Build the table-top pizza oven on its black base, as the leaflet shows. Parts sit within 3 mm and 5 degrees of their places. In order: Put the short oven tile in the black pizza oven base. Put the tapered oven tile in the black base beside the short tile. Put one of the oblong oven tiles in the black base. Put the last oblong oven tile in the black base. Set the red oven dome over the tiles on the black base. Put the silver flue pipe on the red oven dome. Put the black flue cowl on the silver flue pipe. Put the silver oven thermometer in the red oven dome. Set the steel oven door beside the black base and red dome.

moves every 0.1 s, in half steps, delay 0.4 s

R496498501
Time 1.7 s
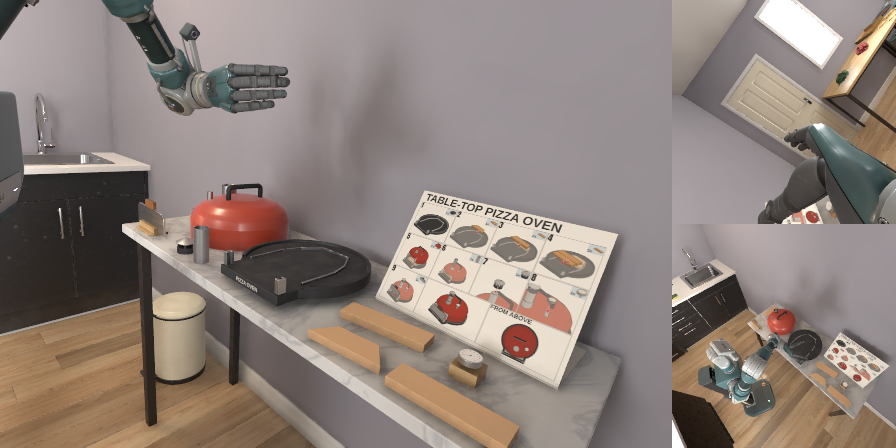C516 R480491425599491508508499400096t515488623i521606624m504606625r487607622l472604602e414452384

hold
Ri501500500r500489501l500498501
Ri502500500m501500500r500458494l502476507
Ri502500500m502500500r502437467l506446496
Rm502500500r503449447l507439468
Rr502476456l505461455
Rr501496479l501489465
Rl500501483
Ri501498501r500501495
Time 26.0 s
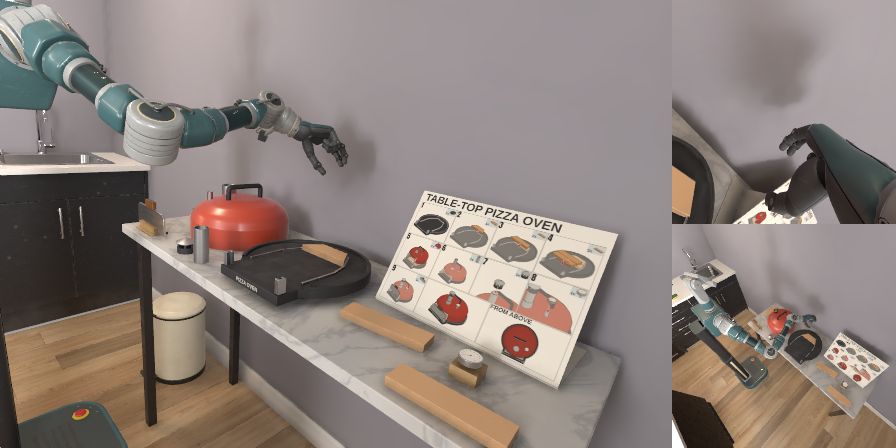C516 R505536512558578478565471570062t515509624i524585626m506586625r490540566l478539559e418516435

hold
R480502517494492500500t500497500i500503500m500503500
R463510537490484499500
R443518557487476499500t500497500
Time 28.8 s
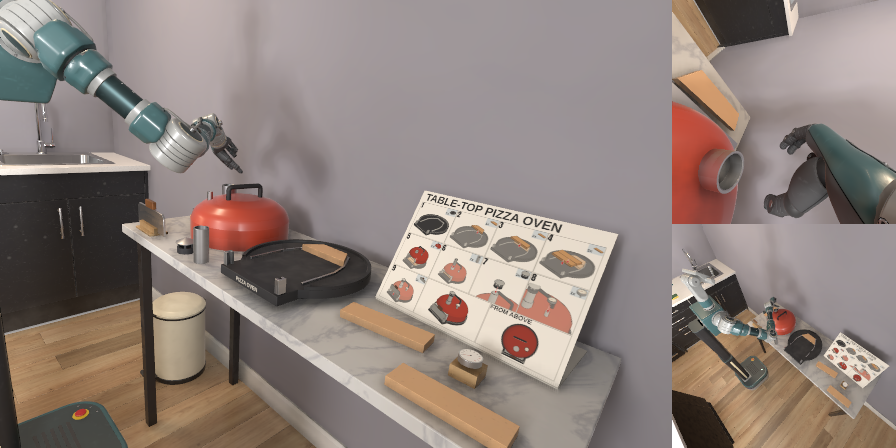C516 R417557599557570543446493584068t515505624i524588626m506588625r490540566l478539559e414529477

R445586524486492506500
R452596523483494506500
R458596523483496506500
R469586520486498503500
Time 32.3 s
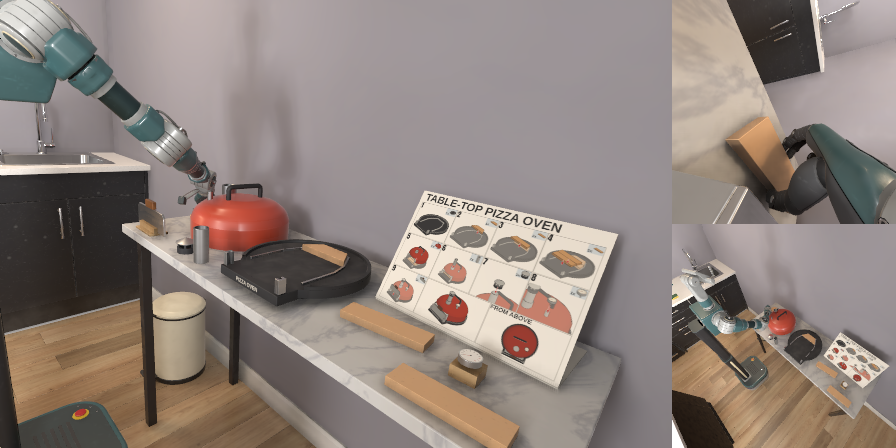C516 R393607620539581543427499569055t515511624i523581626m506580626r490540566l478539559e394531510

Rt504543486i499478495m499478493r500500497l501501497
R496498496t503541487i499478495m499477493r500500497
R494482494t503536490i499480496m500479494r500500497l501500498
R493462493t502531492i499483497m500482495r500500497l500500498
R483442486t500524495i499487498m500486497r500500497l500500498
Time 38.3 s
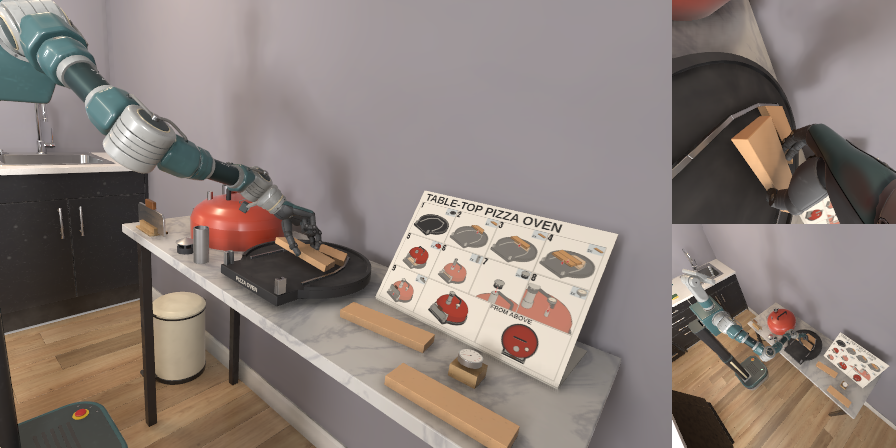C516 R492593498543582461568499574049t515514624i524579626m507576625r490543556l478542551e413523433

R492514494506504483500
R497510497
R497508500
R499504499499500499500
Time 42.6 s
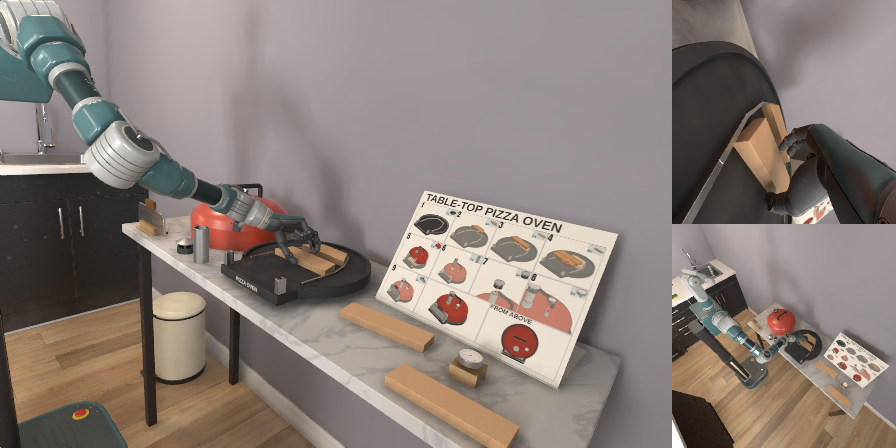C516 R491597498561572469566474570063t515508624i524586625m506586625r490540566l478539559e405531432

R518498521
R513498516t501504500
R507498513
R504498507t501504500
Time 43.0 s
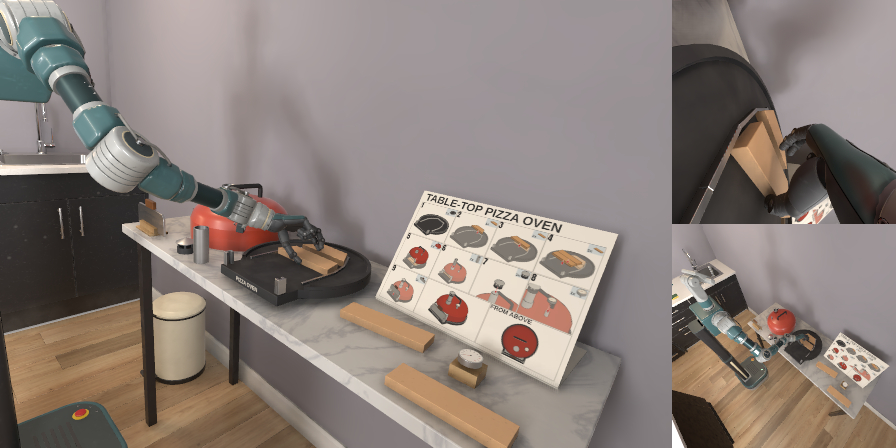C516 R495597502564571471565469569064t514506624i524586625m506586625r490540566l478539559e405534438

R499494501
R489482492t501506500
R483466483
R482446482
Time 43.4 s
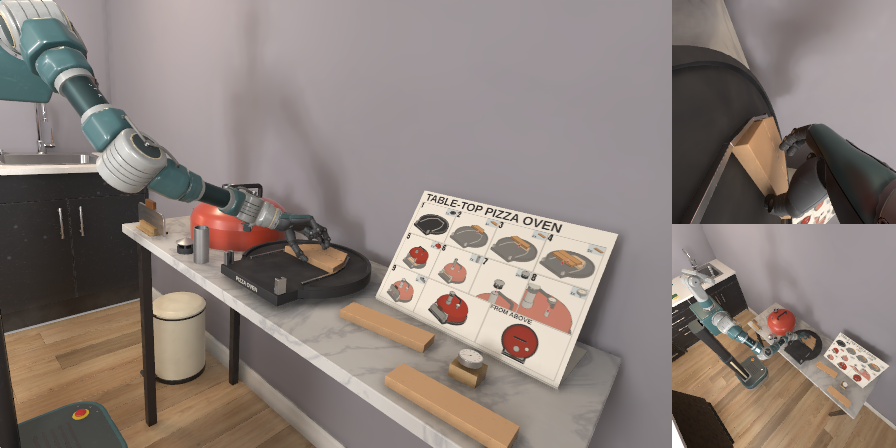C516 R498597505564571471566469569065t514506624i524586625m506586625r490540566l478539559e406534441

R483434486t500499500e514462458
R489454492t500497500
hold
hold
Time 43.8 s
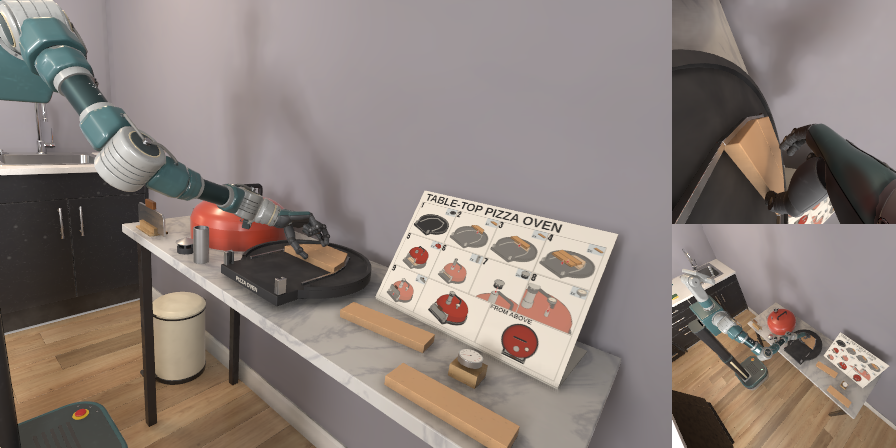C516 R496592503564571471565469569060t515511624i524586625m506586625r490540566l478539559e406531435

hold
R497500475497498503500t500497500i500502500m500502500
R497502446496498507500i500503500m500503500
R496506419496498510500
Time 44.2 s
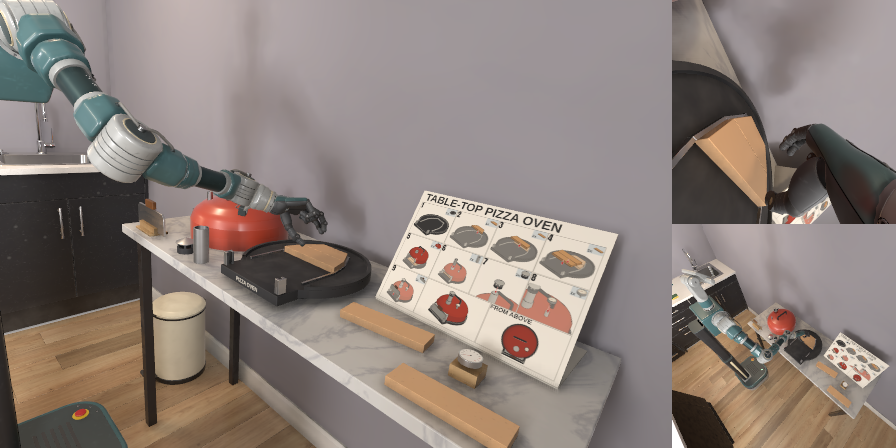C516 R495584502564571471565469569062t515509624i524586625m506586625r490540566l478539559e408527431

R493508405496498513500
R493508402494498514500
R494506412494498514500
R496504434496500510500
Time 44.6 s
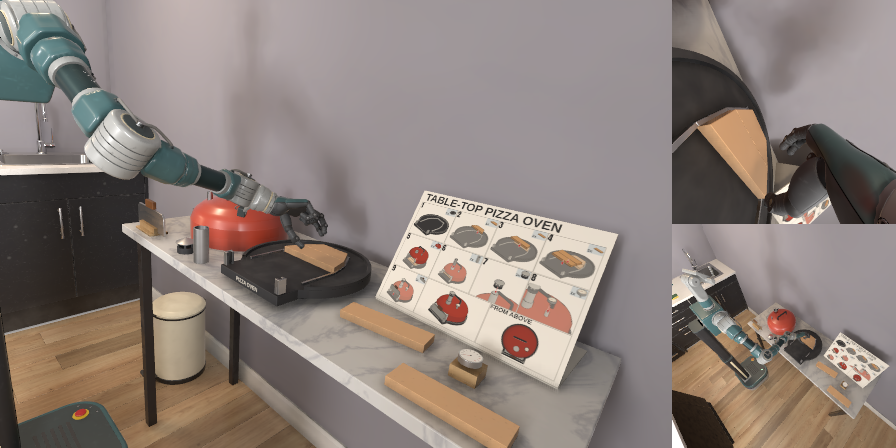C516 R495585494562573470566473570066t515506624i524588625m506588625r490540566l478539559e408522424

R496502456497500506500
R494500477499500504500
hold
hold
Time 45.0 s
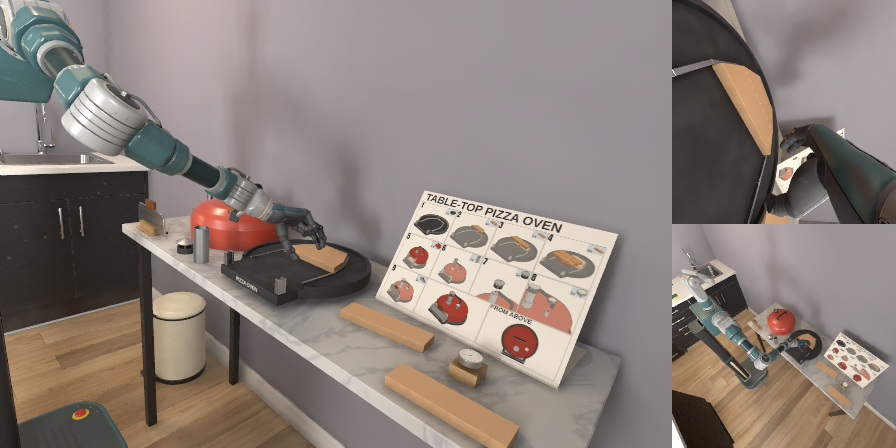C516 R494587476556577469567481572067t515506624i524588625m506588625r490540566l478539559e408512415

hold
hold
B500497500
B500492500
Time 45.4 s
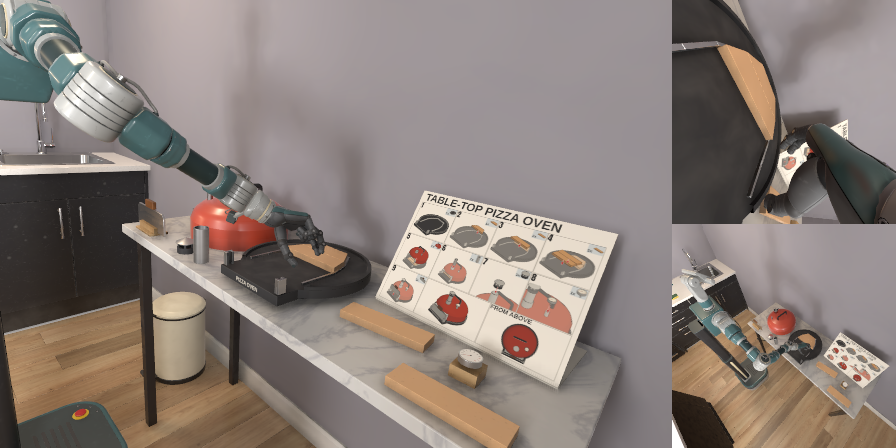C516 R493588470553579468567484572067t515506624i524588625m506588625r490540566l478539559e408508412

B500486500
B500480500
B500474500
B500470500
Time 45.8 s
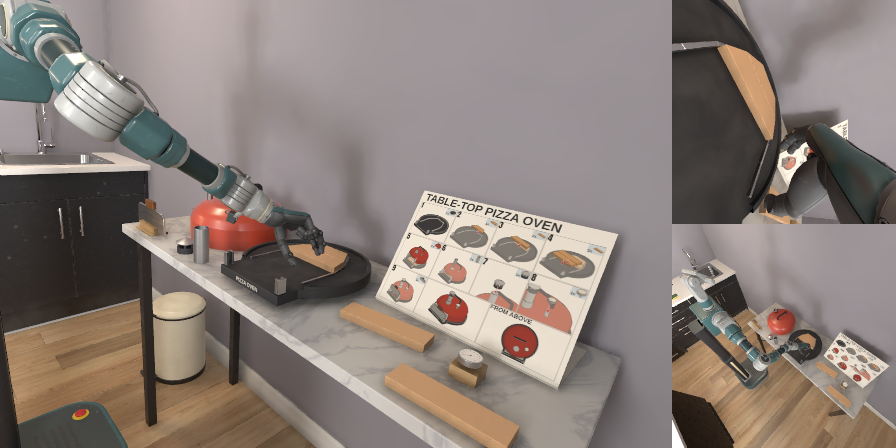C516 R494587469553578468567484572067t515506624i524588625m506588625r490540566l478539559e409508411

B499466500
B499463500
B500459500
B500457500
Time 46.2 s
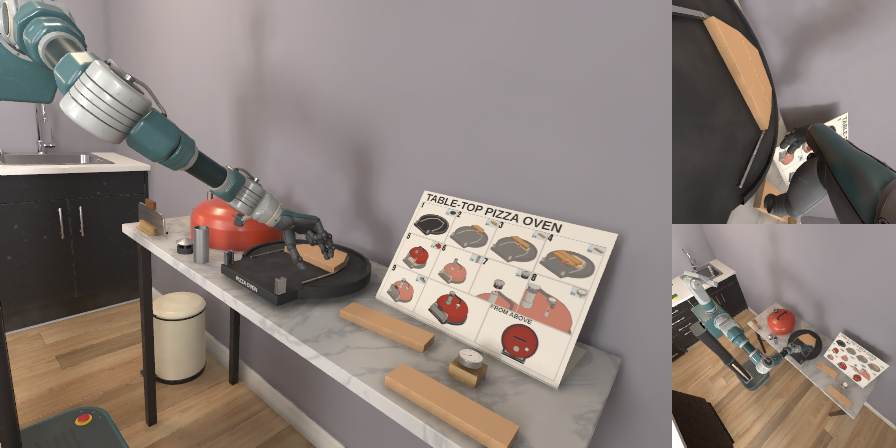C516 R502588462553579468567484572067t515506624i524588625m506588625r490540566l478539559e417508404

B500455500
B500454500
B500454499
R497498500 B500455500
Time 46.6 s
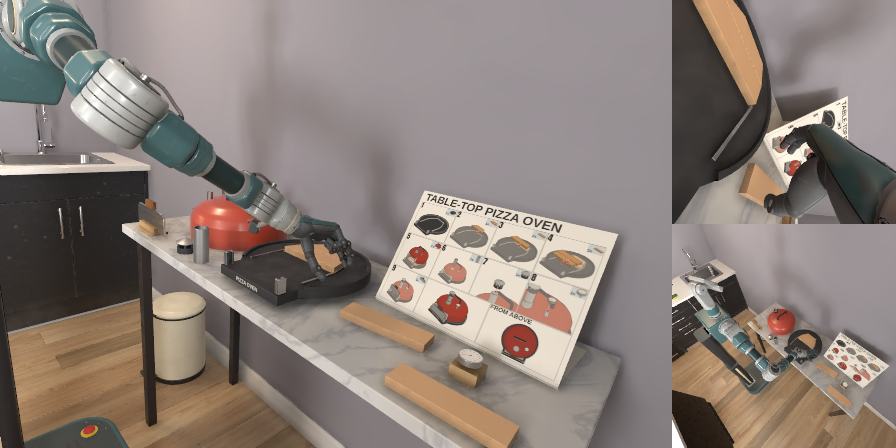C516 R514588449553578468567484572067t515506624i524588625m506588625r490540566l478539559e429508392

B500456500
B499457500
B499460500
B500463500
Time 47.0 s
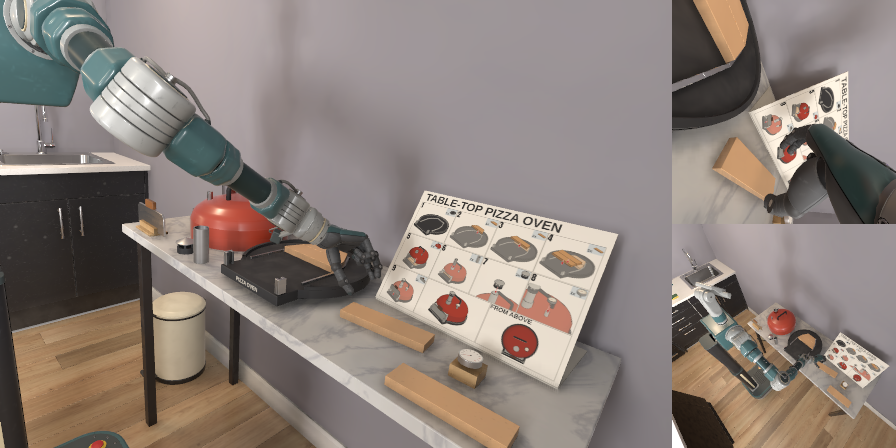C516 R529588435553579468567484572067t515506624i524588625m506588625r490540566l478539559e444508378

B500467500
B500471500
B500476500
B500482500
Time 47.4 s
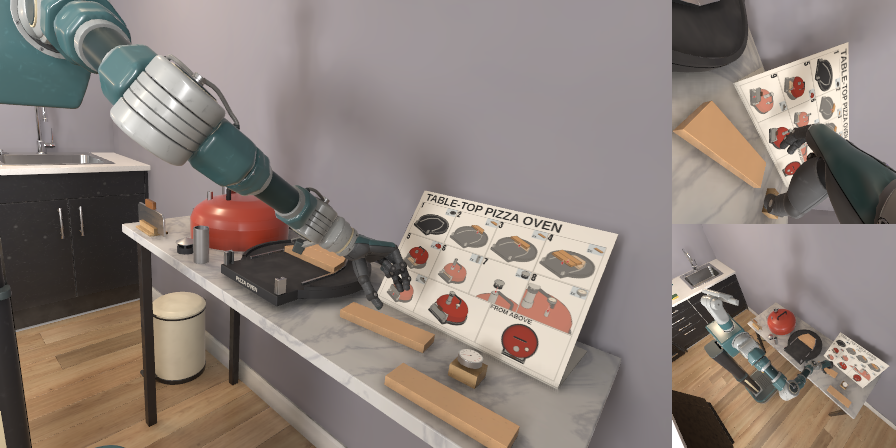C516 R540588424553579468567484572067t515506624i524588625m506588625r490540566l478539559e453508368

B500487500
B500493500
hold
hold
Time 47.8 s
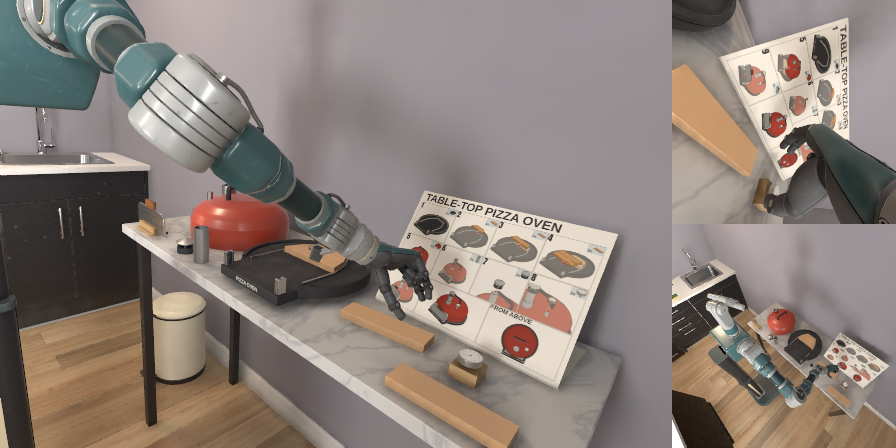C516 R549588415553579468567484572067t515506624i524588625m506588625r490540566l478539559e464508358

R487494476499500501500
R480494446499500504500
R477494418497498506500
R477496404496498510500
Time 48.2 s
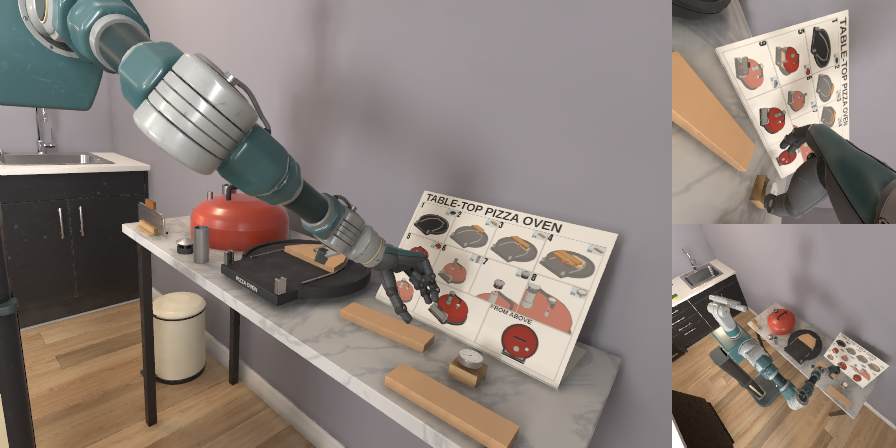C516 R550588414553578468567484572067t515506624i524588625m506588625r490540566l478539559e465508357

R491494401493498516500
R506496407492498517500
R516520428493498513500
R518548453494500508500
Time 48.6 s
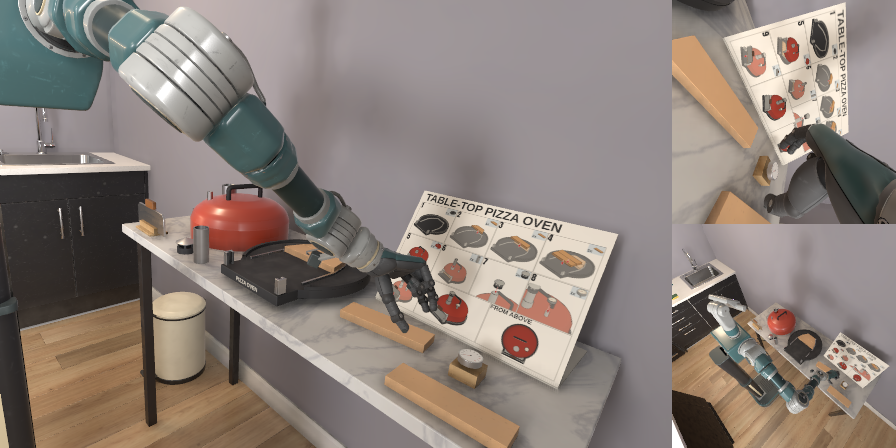C516 R546587398550580467567489573067t515506624i524588625m506588625r490540566l478539559e465493351

R516552473
R511538489
R504518496500500500500
R497504500
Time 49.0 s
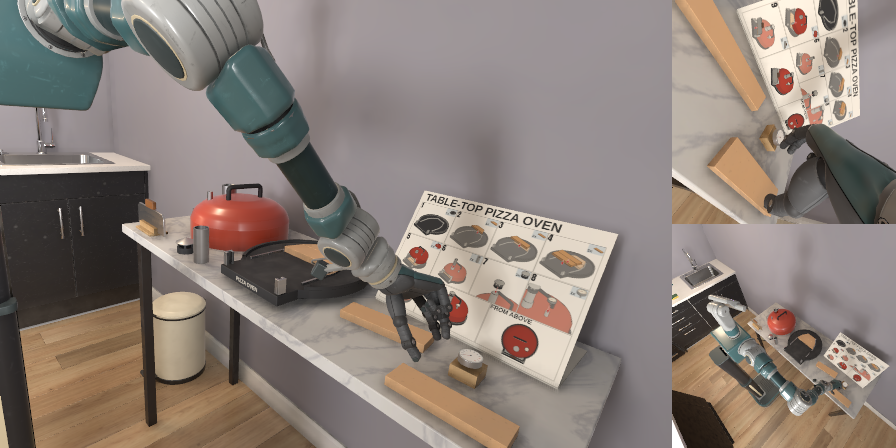C516 R549592382542583463567500574067t515506624i524588625m506588625r490540566l478539559e466490350

hold
hold
R506514492
R513528484
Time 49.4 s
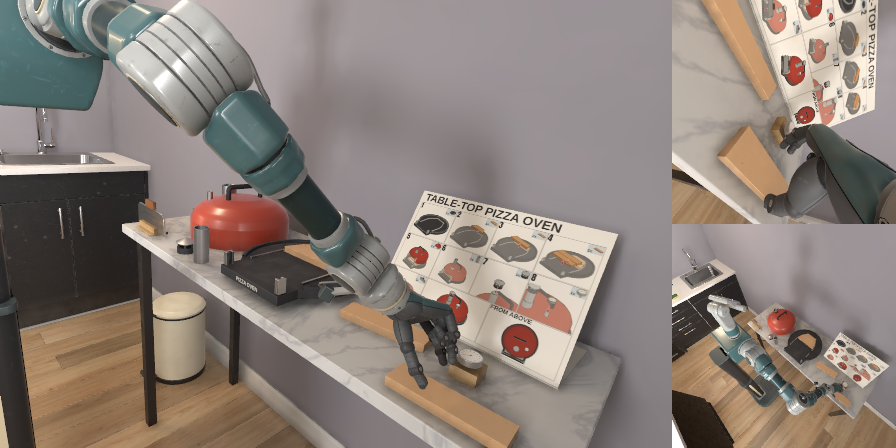C516 R551597381541583463567500574067t515506624i524588625m506588625r490540566l478539559e465497351

R514534483
R513530484
R510526487
R507522490
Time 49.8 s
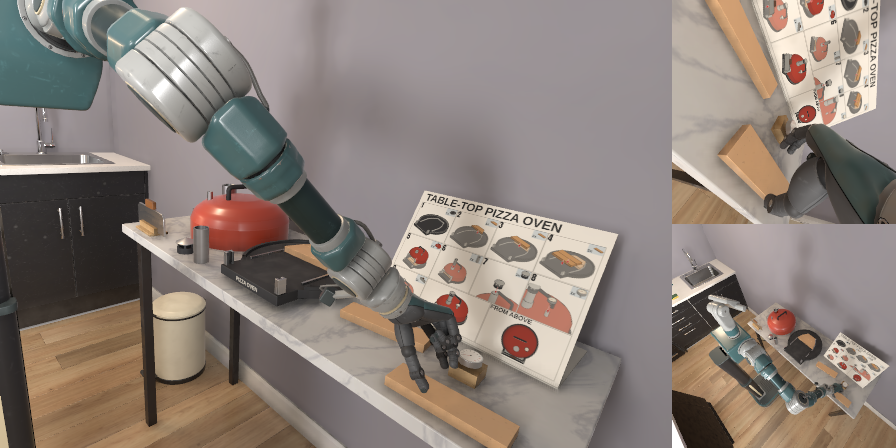C516 R552601379541583463567500574067t515506624i524588625m506588625r490540566l478539559e464501352

R503512494
R500502497499502499500
hold
Rt500504500i500497500m500497500
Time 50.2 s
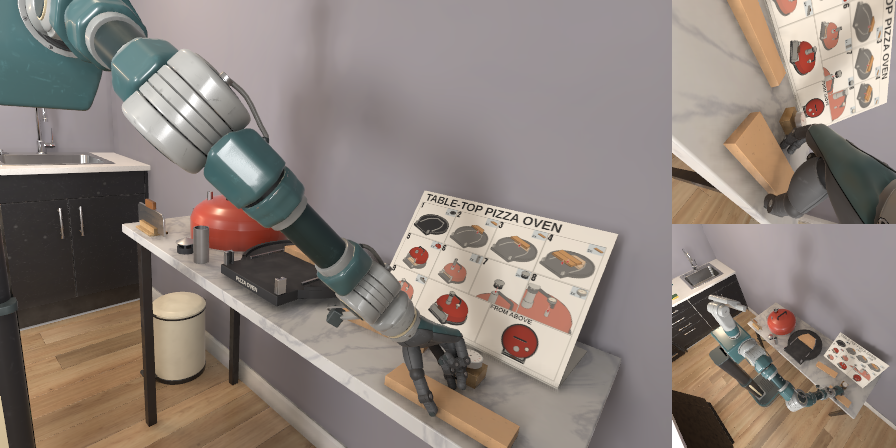C516 R555607376541583463567500574067t515506624i524589625m506588625r490540566l478539559e464509356

R496502499499500501500t500510500i500492500m500492500
Rt500506500i500488500m500488500
Rt499500500m500495500
Rt500499500i501495500m500495500
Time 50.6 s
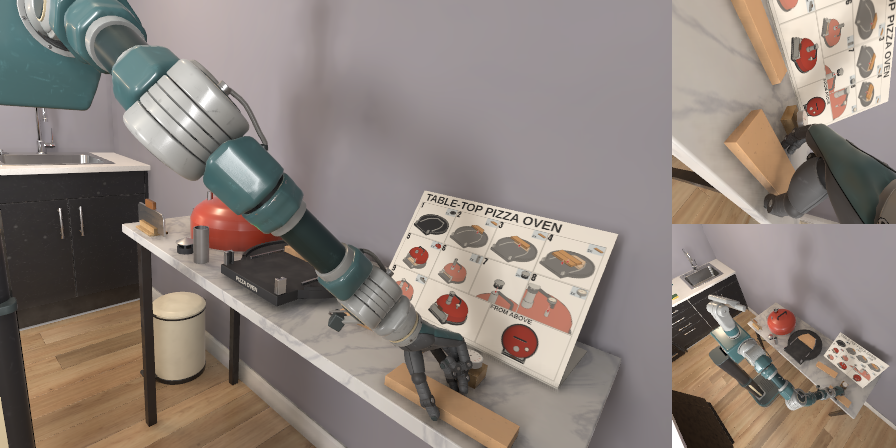C516 R556607376541583463567500574067t515506624i524588625m506588625r490540566l478539559e464510356

R493502496i501495500m500501500
Rt501517498i500493499m500493498r500500499l501500499
Rt502534494i499484498m499485496r500500497l501500497
R493498499t504545486i498478495m499478493
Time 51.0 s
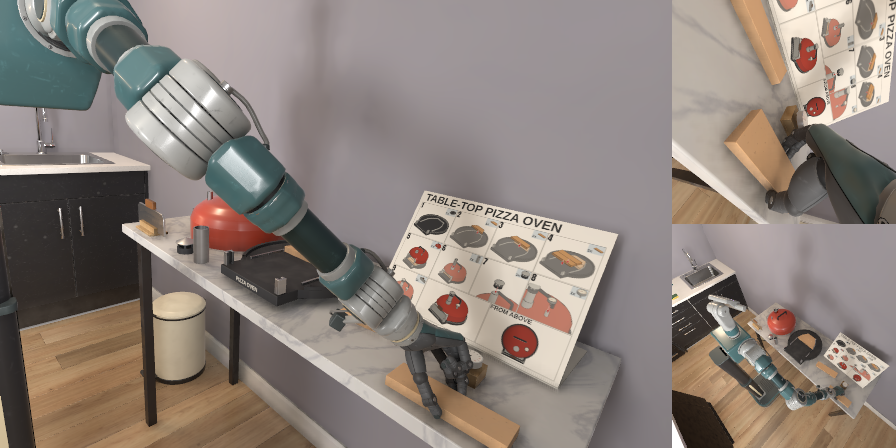C516 R556607376541583463567500574055t515510624i523581625m506579625r490540566l478539559e464509357

R493480499t503541488i499479496r500500497
R490460501t503539489i499478496m500477494r500500497l501500498
R484440510t501534491i499480497m500479495l501501498
R473434521t501529493i499485497m499484496r500500497l500500498
R472444523t500522496i499489498m499488497l500500498
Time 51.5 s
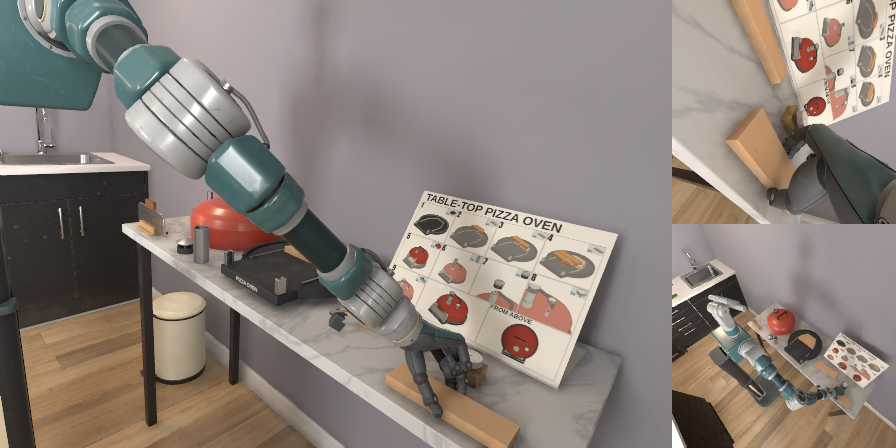C516 R556607376541583462567501574049t516515624i523579625m506579625r490540563l479539557e464509356

R477462517t499516498i499492499m499491498r500501497l500500498
R487480507t499512498i499494499m500493498l500501498
R496490501t499510499i499496500m500494499r500501498
Rt499511499r500501498l500501499
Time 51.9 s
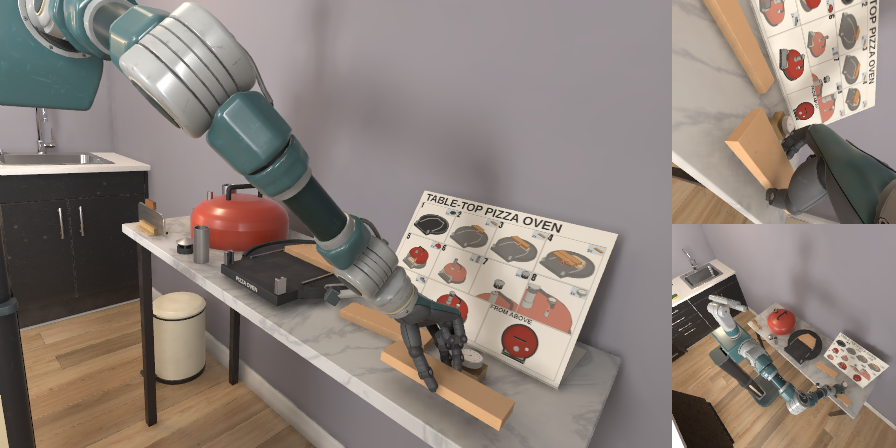C516 R552595379541583462567501574050t516513625i524578625m506578626r490540560l479540554e466494351

Rt499516498i500493499m500491498l500501499
Rt500524496i499489498m499488496r500502499
Rm499487496
Rt500525496
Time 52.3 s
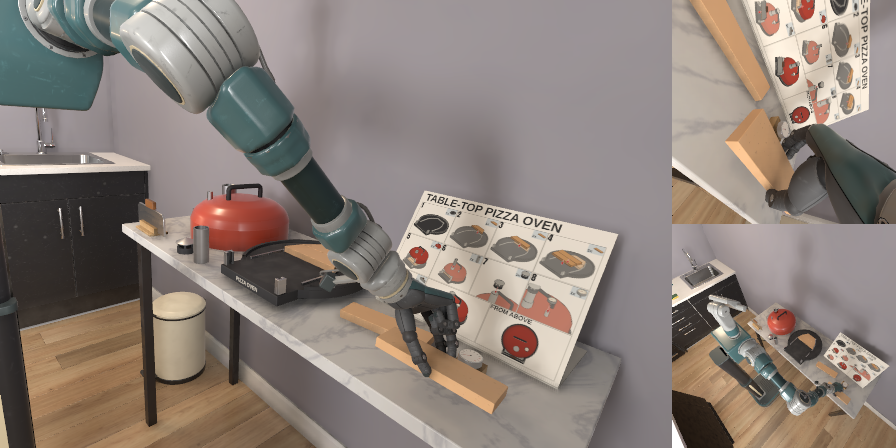C516 R551593380541583462567501574051t516512624i523578626m507578626r490541557l478541552e466491351

R496494499
Ri499489498
R494496500
R494496500
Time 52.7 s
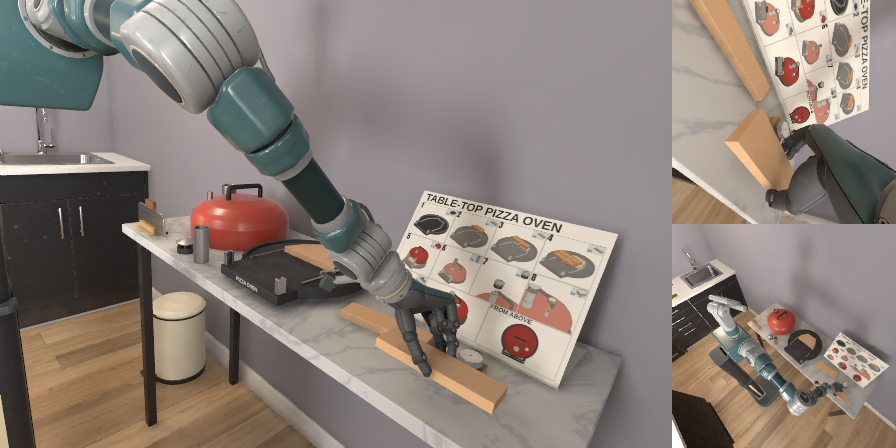C516 R551593380541583462567501574050t516512624i523577625m506577625r490543556l478541551e466491351

hold
R489494511
R477494531
R462492552t500524496i499490499m500488497
R449492574
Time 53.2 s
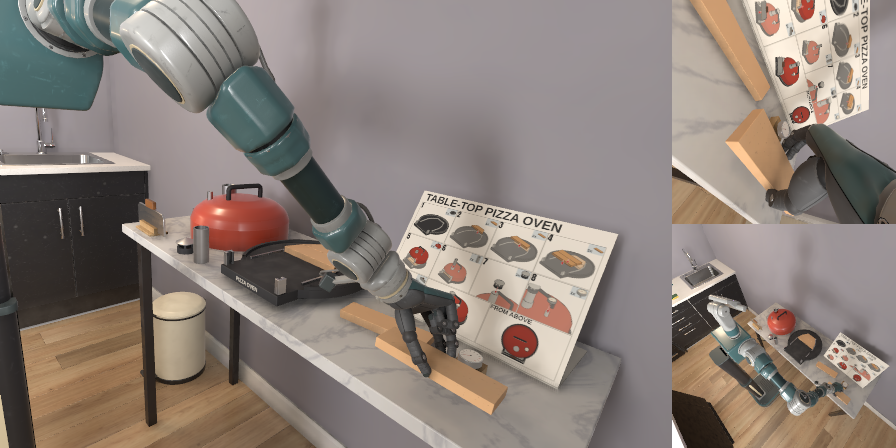C516 R551593380541583462567501574050t516513625i523577625m506577625r490543556l478541551e466491351

R442492586
R441492591
R439492589t500523496
R438492591500500497500e496544513
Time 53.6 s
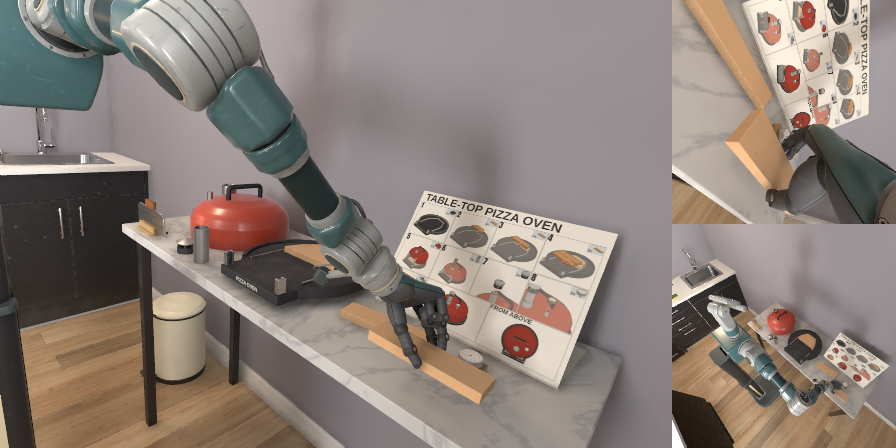C516 R547592386541583462567501574050t516513625i523577625m506577625r490543556l478541551e467490351

R439492592t499522496m500489497e494552517
R441492593e493560521
R439492592e492566528
R439492592e492568534
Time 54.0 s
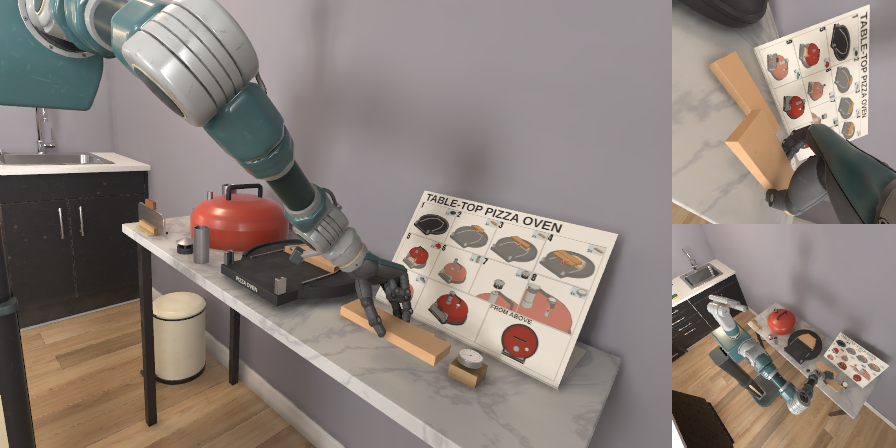C516 R533591408541583462568500574050t516513625i523578626m506577625r490543556l478541551e466498353

R438492591500502497500t500521497i499491499e490570541
R438494591
R439492592
R441492591
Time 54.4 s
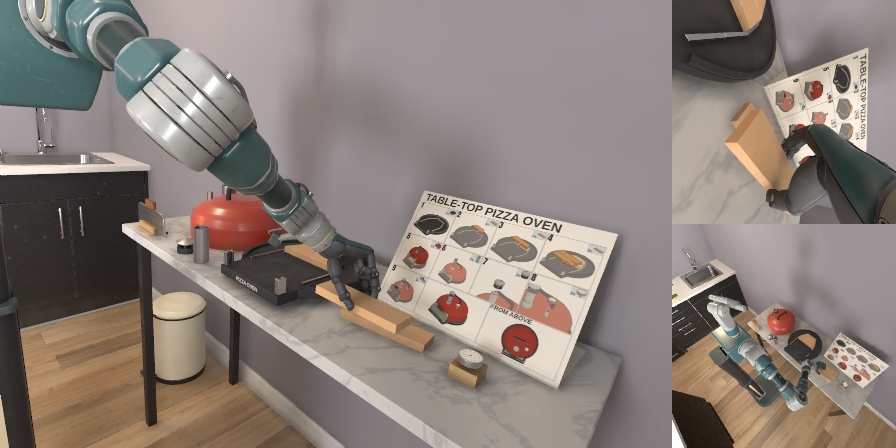C516 R522590426542583462568500574050t515513624i523578626m507578625r490543556l478541551e464509356

R441492591
R439492592
R439494592e486552579
R439494592e484544583
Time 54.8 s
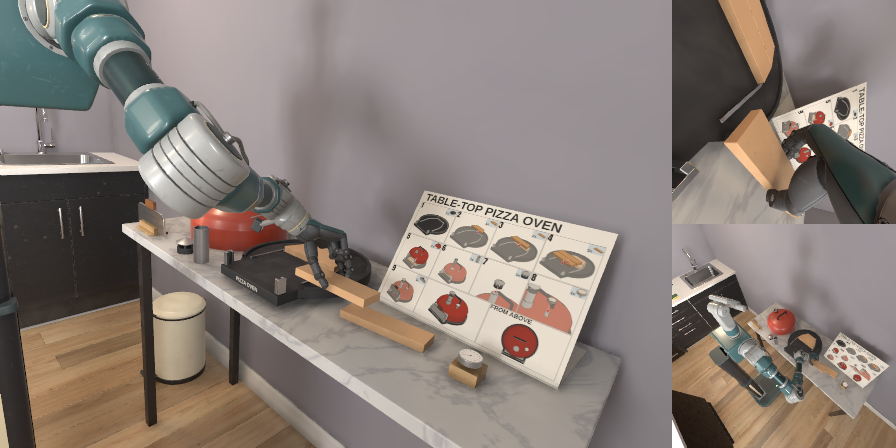C516 R510589446542582461568499573050t515513624i523578626m507578625r490543556l478541551e461525367

R441494591500500497500e480540585
R441492588e476536586
R448498575e477528576
R459508558e482518558
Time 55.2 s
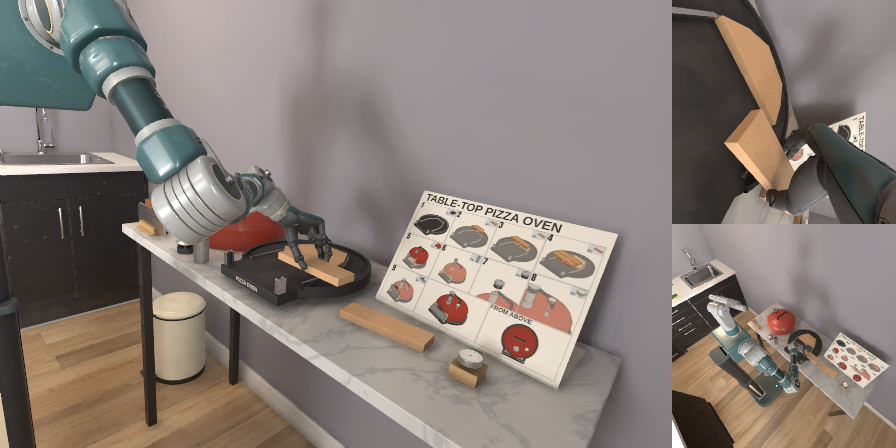C516 R496588468542582461568499573050t515513624i523578626m507578625r490543556l478541551e457540388

R475518534
R489526514
R496526501
hold
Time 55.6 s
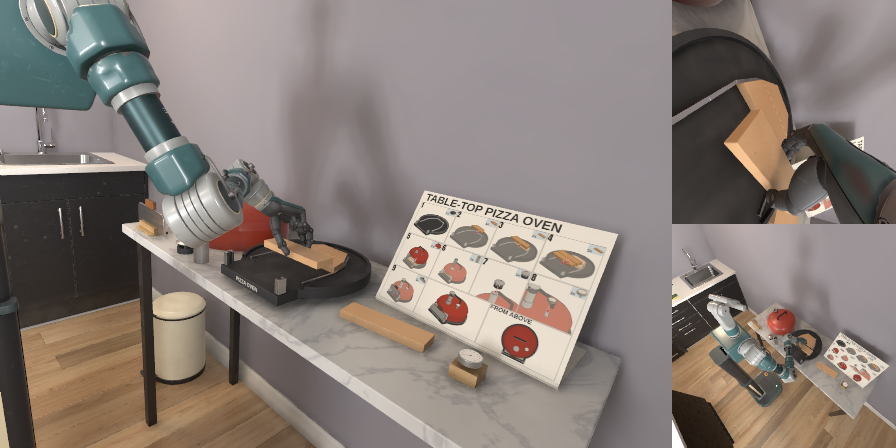C516 R484588486543581461568498573050t515513624i523578626m507578625r490543556l478541551e452547405

hold
hold
hold
hold
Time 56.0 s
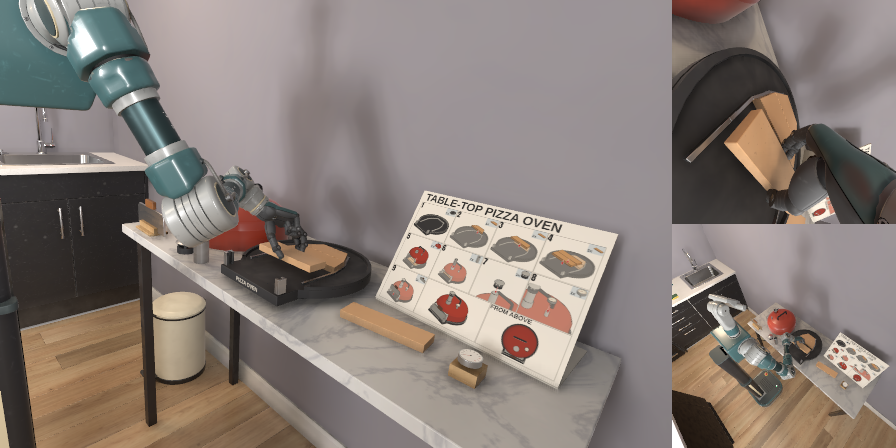C516 R482593489543581461568498573050t515513624i523578626m507578625r490543556l478541551e450548406

R499498501t501521497
hold
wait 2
R494502500504502501500
R493506499510504504500
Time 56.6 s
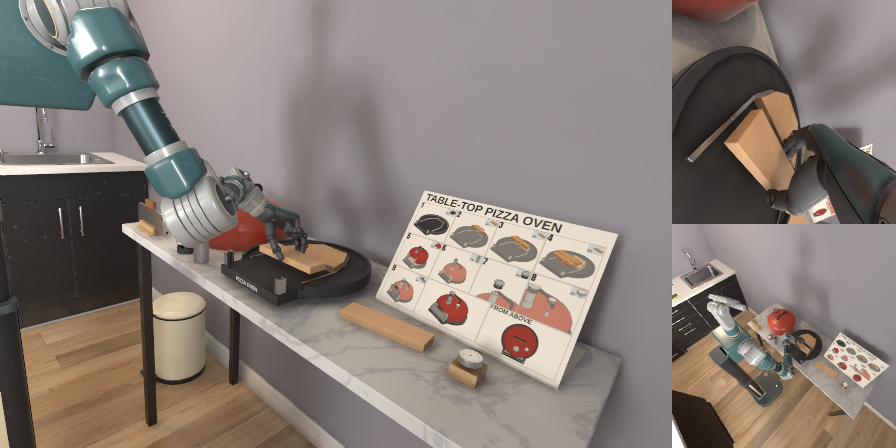C516 R483593489543582461568498573050t515513625i523578626m507578625r490543556l478541551e450548406

R494510497
R497510497503502503500
R499508499500500500500
R499504499
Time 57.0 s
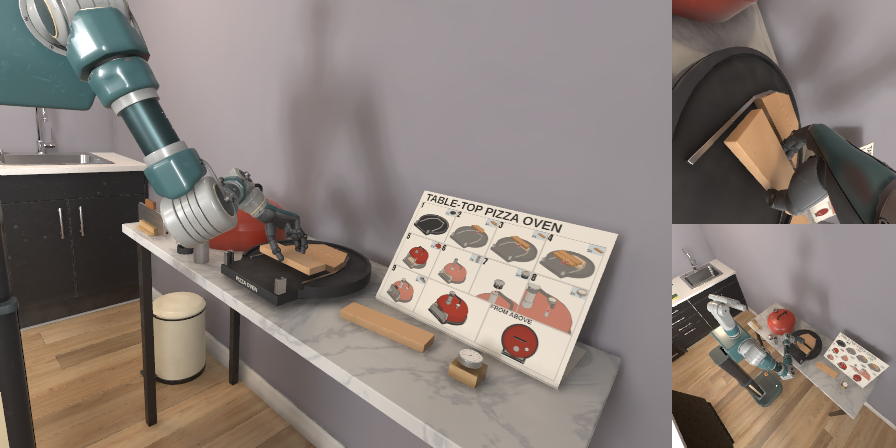C516 R482594489541584464569497572050t516513625i523578626m507578625r490543556l478541551e449548405

R497502500497500497500
R497504500496500496500
R496504501496500496500
R494504503497500497500
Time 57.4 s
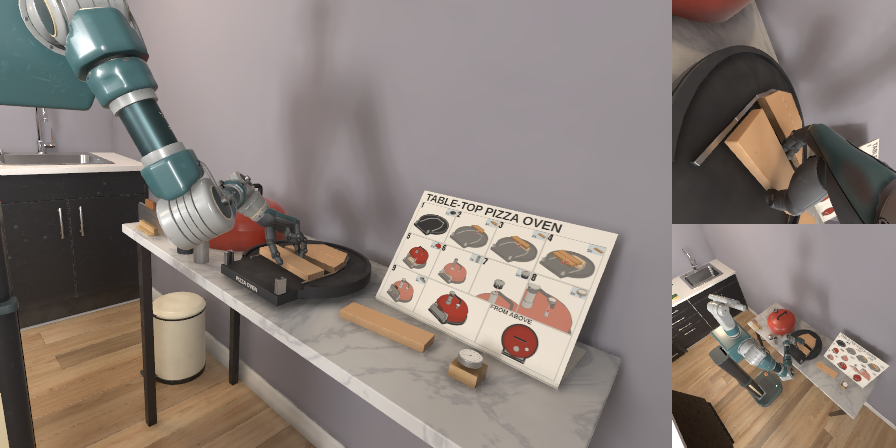C516 R482597489541584464570497572050t516513625i523578626m507578625r490543556l478541551e449549405

hold
hold
hold
hold
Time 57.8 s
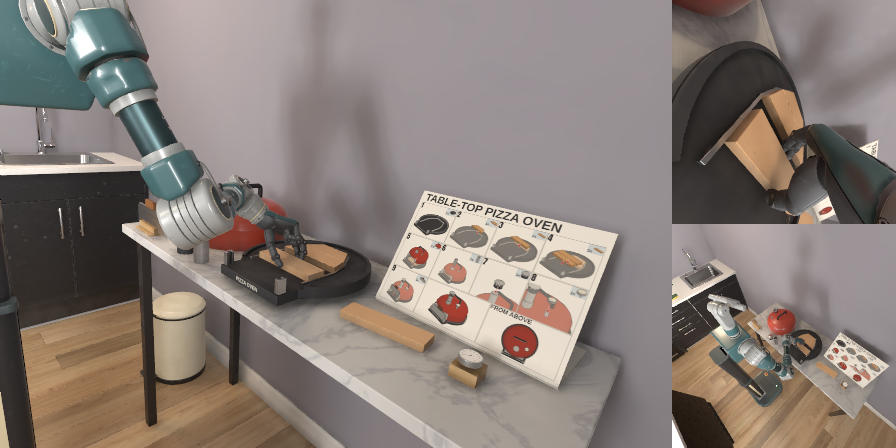C516 R482598489543582462570497572050t516513625i523578626m507578625r490543556l478541551e448549406

hold
R496500499
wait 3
R499500499t501511499i500495499m499494499
Rt501500500i500499500m500499500
Rt500499500i500501500m500501500
Rt500498500i500502500m500501500
Rt500498500i500502500m500502500
